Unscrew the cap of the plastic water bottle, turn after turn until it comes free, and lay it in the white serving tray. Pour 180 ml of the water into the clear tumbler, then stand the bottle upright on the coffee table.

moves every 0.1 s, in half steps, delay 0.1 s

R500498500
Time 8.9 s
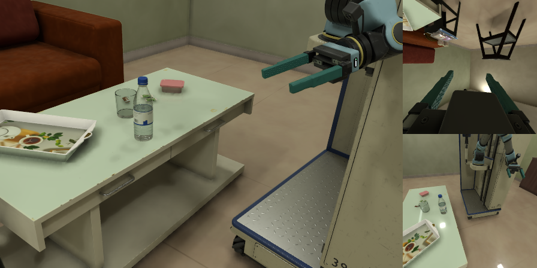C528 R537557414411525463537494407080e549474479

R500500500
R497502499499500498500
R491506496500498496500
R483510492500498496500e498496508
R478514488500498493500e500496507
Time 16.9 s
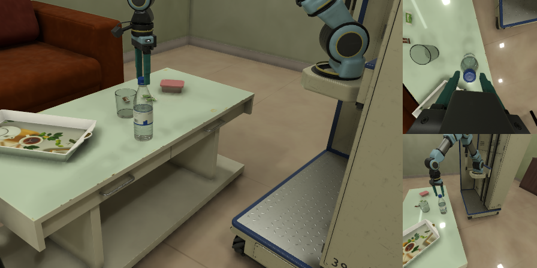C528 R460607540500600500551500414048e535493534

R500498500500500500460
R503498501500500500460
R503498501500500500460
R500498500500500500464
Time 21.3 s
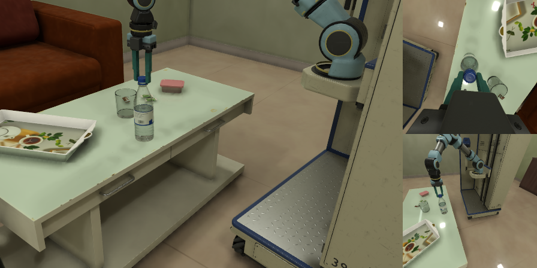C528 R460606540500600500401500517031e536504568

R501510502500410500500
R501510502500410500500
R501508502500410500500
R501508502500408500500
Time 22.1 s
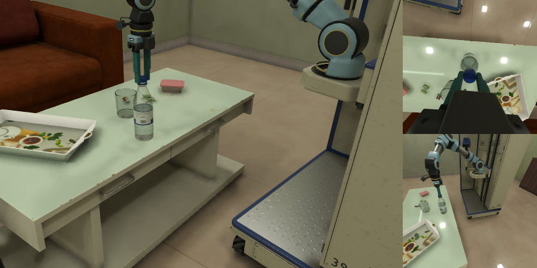C528 R460607541501600500453501412031e535511577

hold
R500510500498498501500
hold
hold
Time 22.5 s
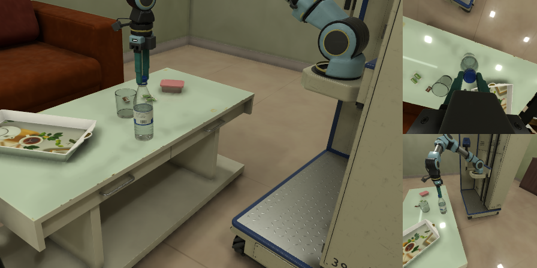C528 R460606540501600501462501408031e535512578

hold
R500506500
R500500500
R500490500
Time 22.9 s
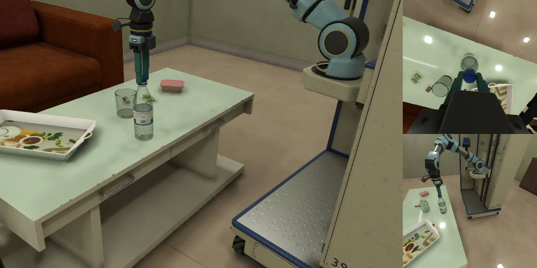C528 R460606541501600501462501408031e535512577

R500480500
R500472500499500503500
R500472500e508492505
R500476500
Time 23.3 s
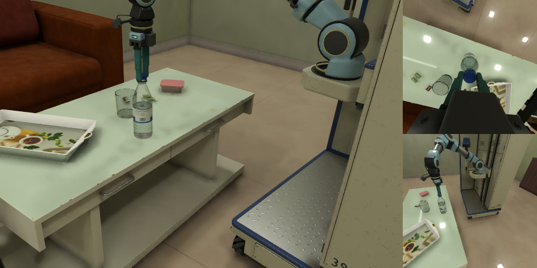C528 R460603540500600500462500408031e537510578

R500484500
hold
R502494499
hold
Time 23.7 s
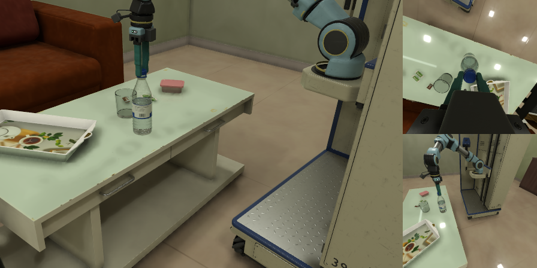C528 R460601540500600500462500408031e537509578

hold
hold
R500500500
R500504500
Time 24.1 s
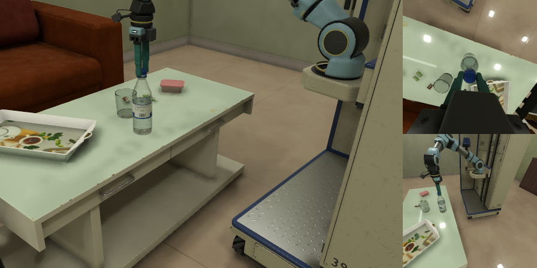C528 R460601540500600500462500408031e537509578

R500510500
R503516501
R502518499
R502516499
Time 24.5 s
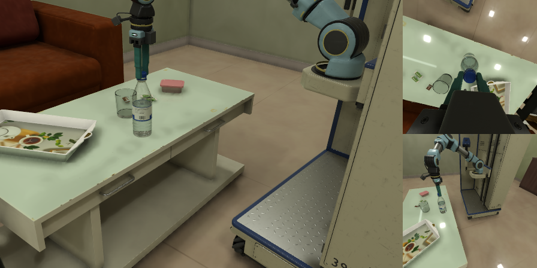C528 R460604540500600500462500408031e536511578

R500512500
R500506500
R500502500
hold
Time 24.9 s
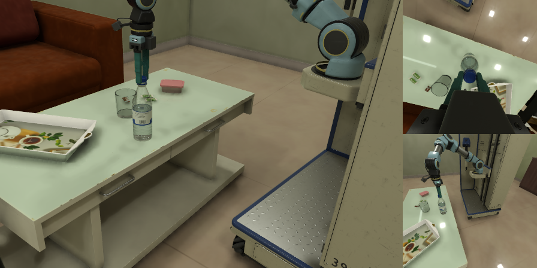C528 R460607540500600500462500408031e535512578

hold
R502502499498490501500
R502506499498472501500
R502510499500452500500
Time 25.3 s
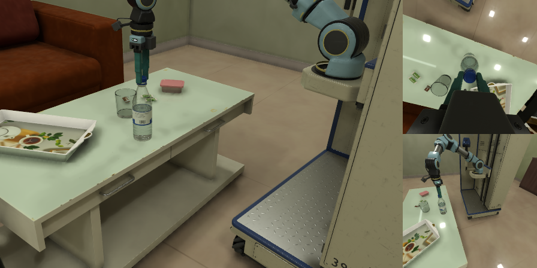C528 R460607540499600500471499404031e536512579

R502512499500432500500
R503512501500422500500
R503514501500418500500
R503514501500434500500
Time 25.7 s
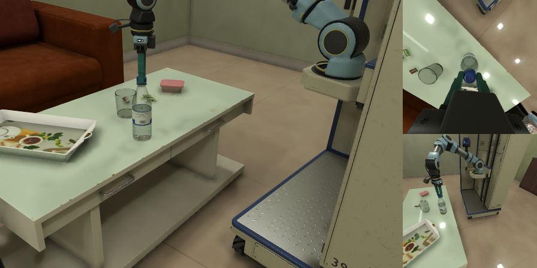C528 R460607540500600500517500401031e535516582

R502514499500466500500
hold
hold
hold
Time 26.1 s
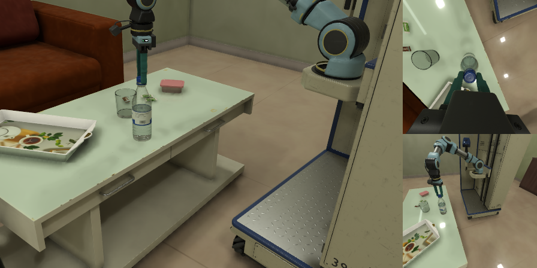C528 R460607540500600500538500408031e535517582

R503508501
R503504501
R503494501
R503482501
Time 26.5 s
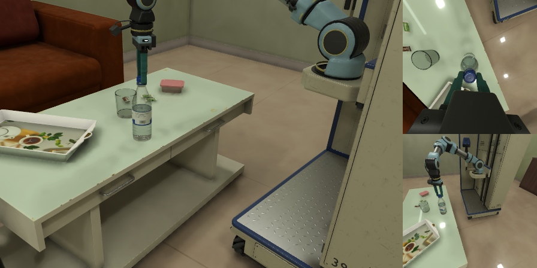C528 R460607540500600500538500408031e535517583

R502472499e507494503
R502474499
R501482502500502500500
R501488502
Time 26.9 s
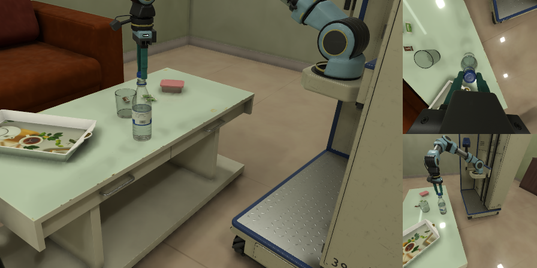C528 R460602540500600500538500408031e536515583

R500492500
hold
hold
hold
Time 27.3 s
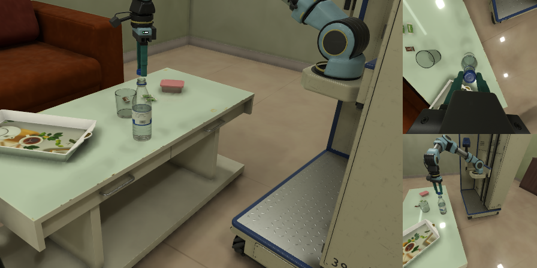C528 R460601540500600500538500407031e536515583

hold
hold
R501498502
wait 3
R495498496499502503500
R483500492498504504500
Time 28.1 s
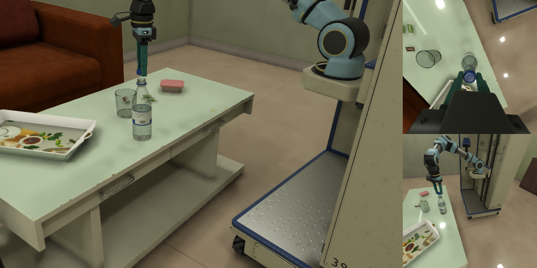C528 R460601540500600500538500407031e537515583

R462504481498508508500
R441510473497512514500
R425520462493516519500
R414532459492518521500
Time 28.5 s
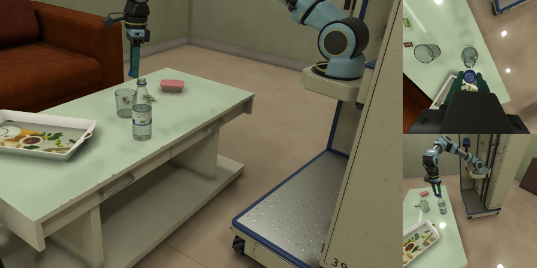C528 R450603536492600498531500405031e531518578

R414544459494520520500e458546467
R417552460494520520500
R420560462494518520500
R421562464494516520500
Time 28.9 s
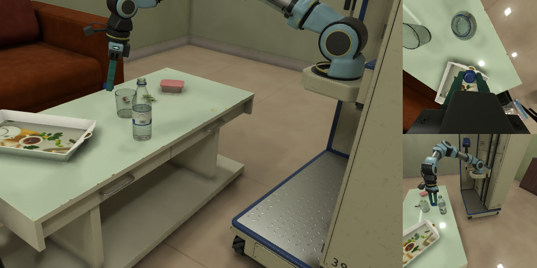C528 R431613527477597495517499401031e522529570

R421562464493518519500
R421562464493518519500
R421564464494518520500
R424564464495516519500e469574446
